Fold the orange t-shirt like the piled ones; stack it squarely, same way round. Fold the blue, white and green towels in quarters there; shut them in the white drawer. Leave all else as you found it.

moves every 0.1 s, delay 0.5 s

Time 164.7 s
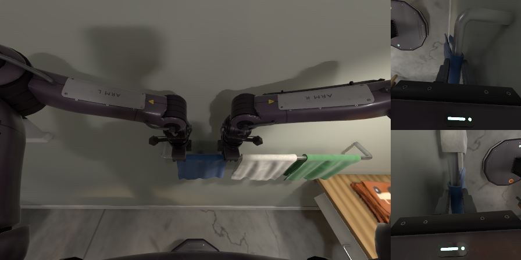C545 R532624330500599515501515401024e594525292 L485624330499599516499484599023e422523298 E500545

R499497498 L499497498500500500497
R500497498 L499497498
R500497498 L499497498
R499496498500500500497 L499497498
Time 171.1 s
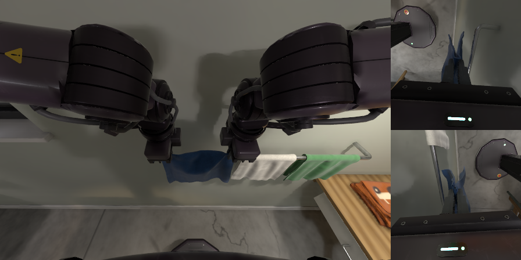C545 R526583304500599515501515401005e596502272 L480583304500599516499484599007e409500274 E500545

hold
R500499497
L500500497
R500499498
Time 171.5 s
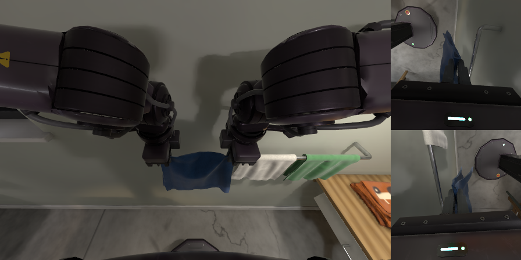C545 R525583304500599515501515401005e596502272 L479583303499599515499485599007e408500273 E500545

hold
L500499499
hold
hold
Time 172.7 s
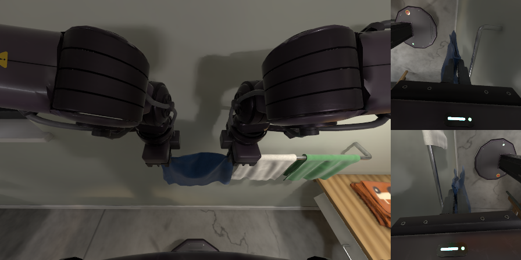C545 R526583303500599515501515401005e597502271 L480583303499599516499484599007e408500273 E500545

hold
hold
hold
hold
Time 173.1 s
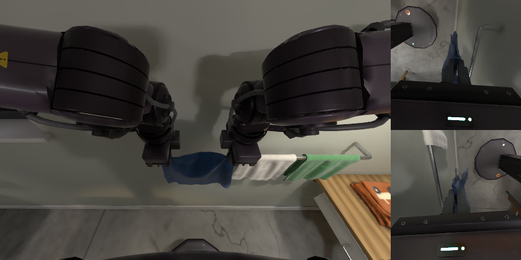C545 R526583303500599515501515401005e597502271 L479583303499599516499484599007e408500273 E500545

hold
hold
hold
hold
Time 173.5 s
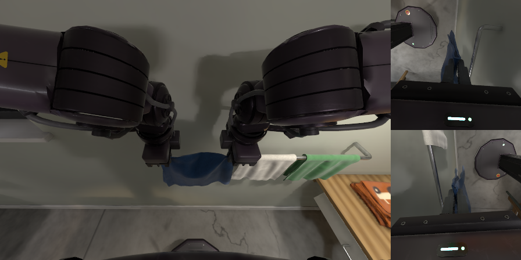C545 R526583303500599515501515401005e597502271 L479583303499599516499484599007e408500273 E500545

hold
hold
hold
hold
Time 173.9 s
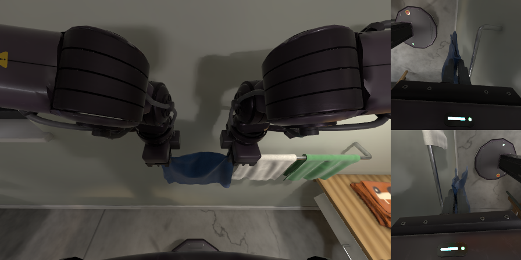C545 R526583303500599515501515401005e597502271 L479583303499599516499484599007e408500273 E500545

hold
hold
hold
hold
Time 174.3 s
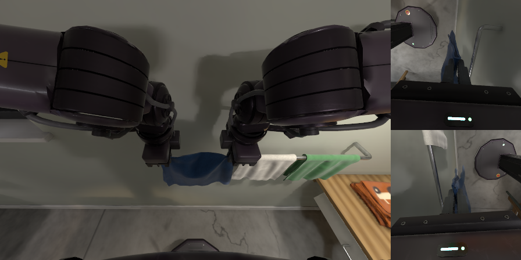C545 R526583303500599515501515401005e597502271 L479583303499599516499484599007e408500273 E500545

B500499499
B501496493
B501491482
B501485471
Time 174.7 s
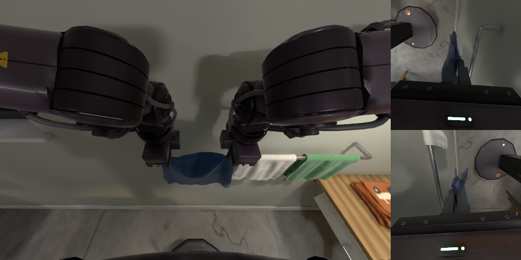C545 R526583303500599515501515401005e597502271 L479583303499599516499484599007e408500273 E500545

B502480461
B503475451
B503470442
B503467436
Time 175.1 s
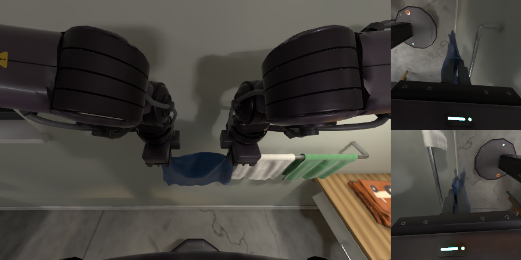C545 R526583303500599515501515401005e597502272 L480583303500599516499484599007e409500273 E500545

B502465431
B502463427
L499499496501500500495 B503461425
L501499497 B503461424
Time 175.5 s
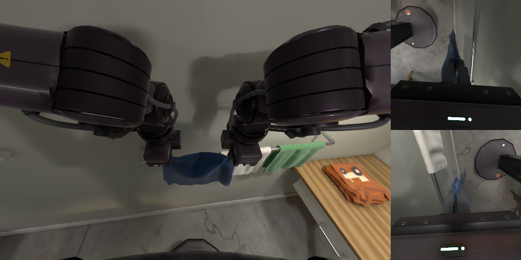C545 R526583303500599515501515401005e595502273 L480583303500599515499485599007e407500271 E500545

B502461424
B502462427
B503465432
B503468438
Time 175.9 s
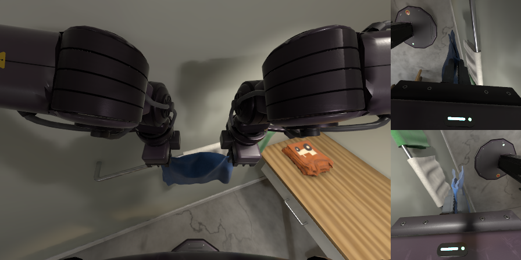C545 R526583303500599515501515401005e593502273 L480583302500599516499484599007e405500269 E500545

B502472444
B502476453
B502481462
B502486473
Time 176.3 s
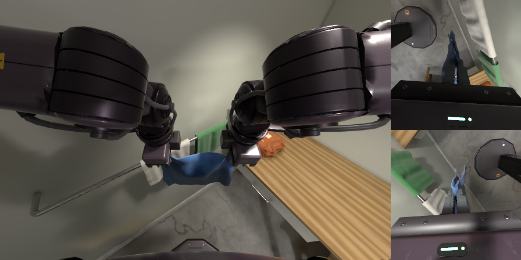C545 R525583303499599515501515401005e596502271 L479583303499599516499484599005e407500272 E500545

B501491483
B501497493
L497500499500501500500 B503499493
B508498484
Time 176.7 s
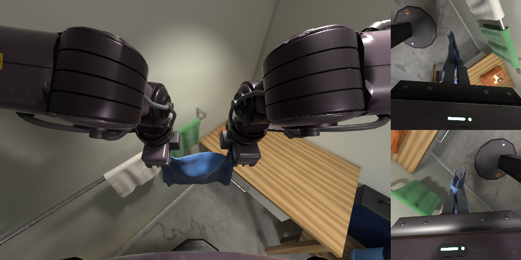C545 R525583303499599515501515401005e593502272 L479583303499599516499484599005e405500271 E500545

B514495471
B519493460
B524491451
B528490443
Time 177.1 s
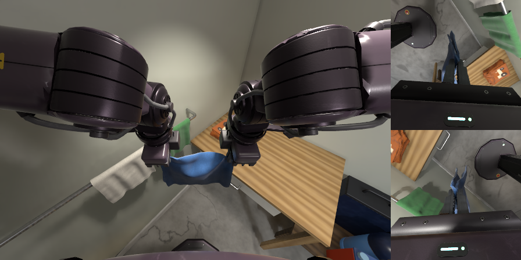C545 R525583303500599515501515401005e596502272 L479583303499599516499484599005e407500273 E500545

B531489435
B533487430
B535486426
B536486424
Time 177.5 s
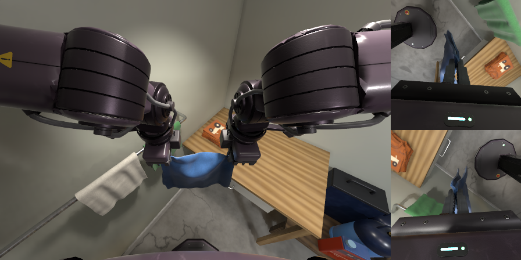C545 R526583304500599515501515401005e596502273 L480583304500599516499484599005e408500272 E500545

B535486424
B535486426
B533487430
B531488435
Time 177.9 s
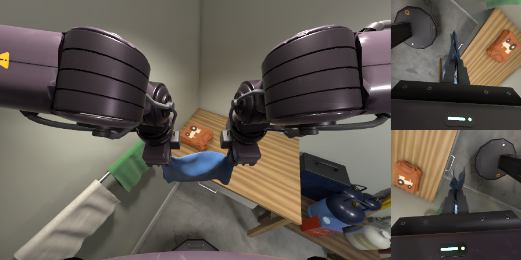C545 R526583303500599515501515401005e597502271 L480583303500599516499484599005e409500273 E500545

B528490441
B524492449
B520493458
B515494468
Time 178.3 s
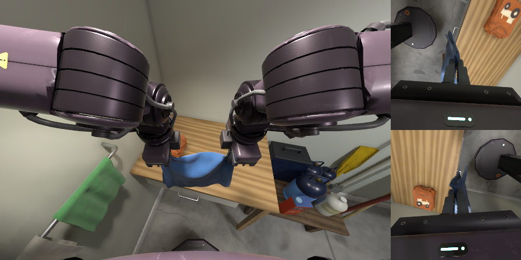C545 R526583303500599515501515401005e595502271 L479583303499599516499484599005e406500268 E500545

R498499498 B510497479
B505499491
B505500498
L497499497 B513500501
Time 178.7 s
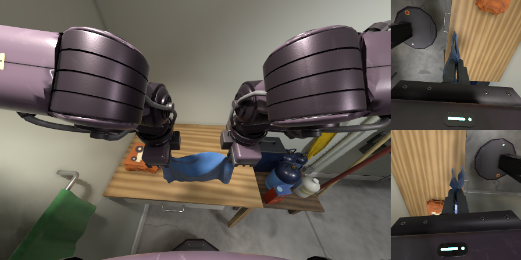C545 R526583303500599515501515401005e595502271 L479583302499599516499484599005e407500270 E500545

B524501500
B533502500
B539502500
B541501500
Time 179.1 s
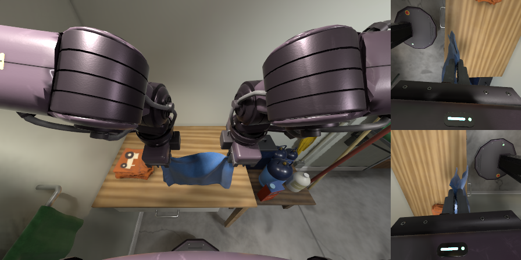C545 R525583303500599515501515401005e596502270 L479583302499599516499484599005e408500272 E500545

B540501499
B535501499
B528501500
B518501500
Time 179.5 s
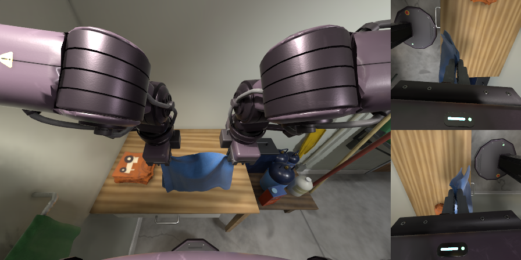C545 R526583305500599516501516401005e597502272 L479583304499599516499484599005e409500274 E500545

B508501500
hold
hold
hold
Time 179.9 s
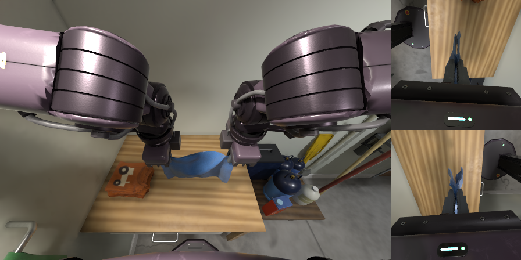C546 R525584302500599515501515401005e597502267 L479583302499599515499485599005e408500269 E500545

hold
hold
hold
hold
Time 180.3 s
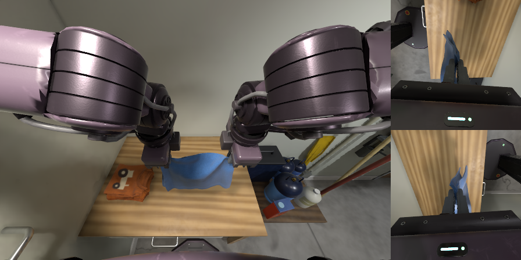C545 R526583303500599515501515401005e597502271 L479583302499599516499484599005e408500273 E500545

hold
hold
hold
hold
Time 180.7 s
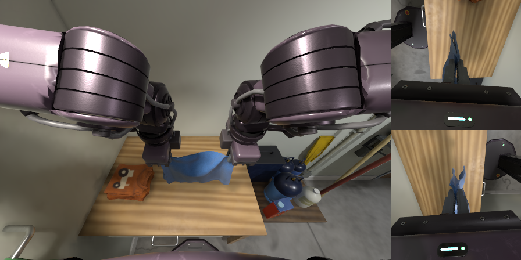C545 R525583304500599515501515401005e596502272 L479583303499599516499484599005e408500273 E500545

L500500500
hold
E501502
E501516
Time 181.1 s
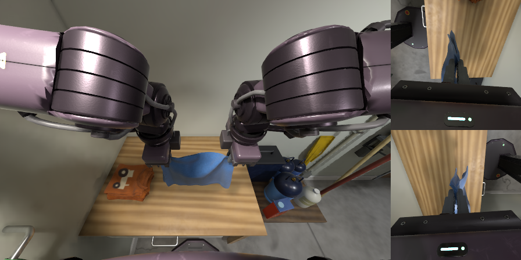C545 R526583303500599515501515401005e597502272 L479583303499599516499484599005e408500273 E500545

E500537
E500552
E500547
hold
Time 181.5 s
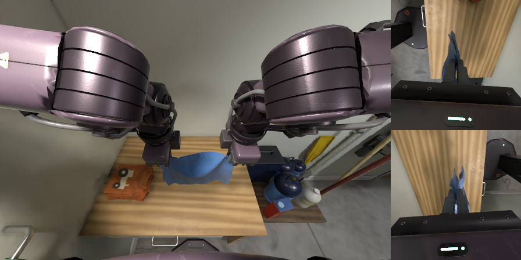C545 R526583303500599515501515401005e597502271 L479583303499599516499484599005e409500273 E500545

hold
hold
hold
hold
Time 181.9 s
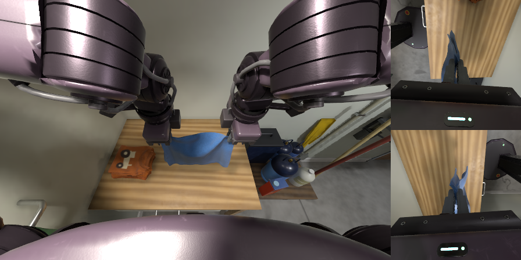C554 R526580305500599515501515401005e597499273 L480580305499599516499484599005e409497276 E500554

hold
hold
hold
hold
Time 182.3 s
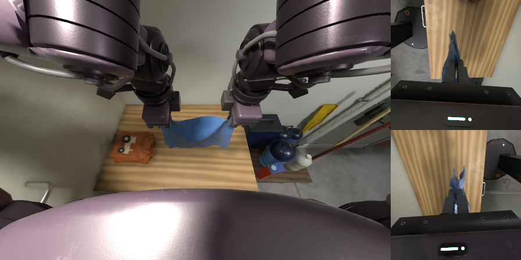C558 R526579306500599515501515401005e597498274 L480579306499599516499484599005e409496276 E500558

hold
hold
hold
hold
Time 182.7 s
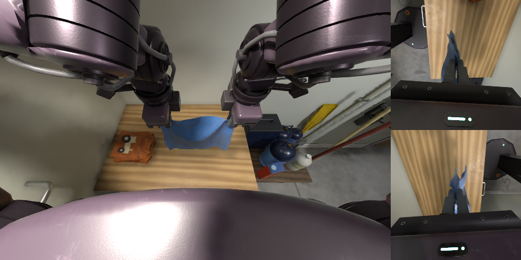C558 R526579306500599515501515401005e597498274 L480579306499599516499484599005e409496277 E500558

hold
hold
hold
hold
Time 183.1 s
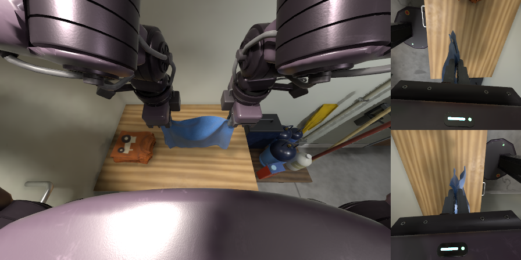C558 R526579306500599515501515401005e597498274 L480579306499599516499484599005e409496277 E500558

hold
hold
hold
hold
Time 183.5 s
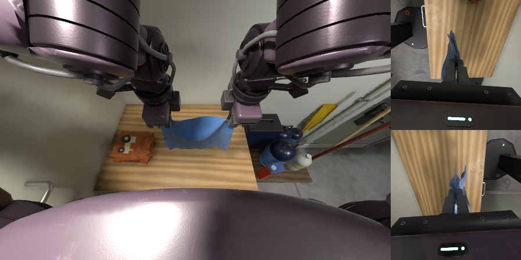C558 R526579306500599515501515401005e597498274 L480579306499599516499484599005e409496277 E500558

hold
hold
hold
hold
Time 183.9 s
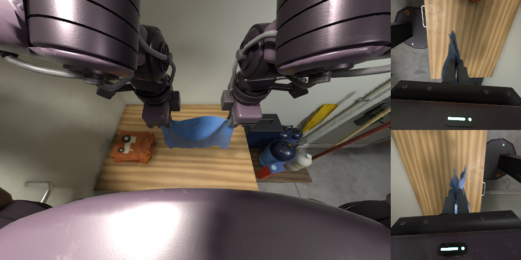C558 R526579306500599515501515401005e597498274 L480579306499599516499484599005e409496277 E500558

hold
hold
hold
hold
